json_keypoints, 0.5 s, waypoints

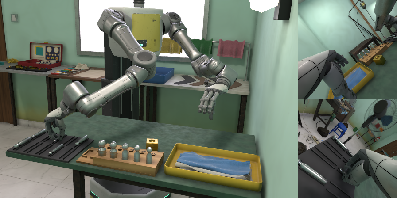R 295 -654 806, -8 15 -98, -87 -49 0, 9, tips 17 39 135, 26 64 136, 7 63 136, -11 44 72. L 716 -213 928, 13 -48 -87, -24 84 -49, 93, tips 10 4 133, 25 -106 136, 6 -106 136, -11 -107 132. Base. Camera 1356 -1152 1303, -69 66 -28, 69 73 2
{"right": {"points": [304.6, -672.2, 924.4, 307.2, -646.7, 806.3, 282.3, -660.8, 806.1], "thumb": [16.6, 39.0, 134.6], "index": [26.0, 64.4, 135.5], "middle": [7.0, 63.3, 135.8], "ring": [-10.8, 43.6, 71.5]}, "left": {"points": [699.8, -155.5, 1032.0, 702.2, -165.3, 899.7, 729.3, -260.1, 955.8], "thumb": [9.7, 3.8, 133.5], "index": [25.4, -106.0, 135.8], "middle": [6.3, -105.8, 135.6], "ring": [-11.5, -106.6, 131.7]}, "base": [0.0, 0.0, 0.000]}

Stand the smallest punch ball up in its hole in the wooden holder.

{"right": {"points": [303.9, -671.5, 922.5, 303.4, -648.7, 804.3, 286.1, -658.7, 804.1], "thumb": [19.0, 61.2, 125.8], "index": [23.4, 52.6, 131.2], "middle": [6.0, 51.2, 129.6], "ring": [-10.8, 43.6, 68.5]}, "left": {"points": [699.7, -154.9, 1032.0, 702.1, -164.5, 899.6, 729.3, -259.7, 955.9], "thumb": [9.2, 4.2, 134.3], "middle": [6.3, -105.9, 135.6], "ring": [-11.4, -106.8, 131.7]}}
